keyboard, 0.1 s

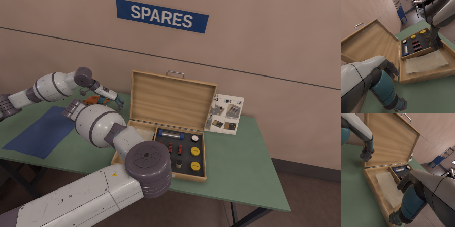R -231 720 574, 1 100 0, 91 -1 42, 81, tips 21 7 153, 30 109 155, 6 108 155. L -287 720 778, 0 100 0, -97 0 -23, 80, tips 21 -8 153, 30 -108 155, 6 -108 154. Base. Camera 928, 9 67 74, 99 -13 0

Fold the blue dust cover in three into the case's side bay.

R> a13 r1 w5 q2 L> a22 r1 w1 q3
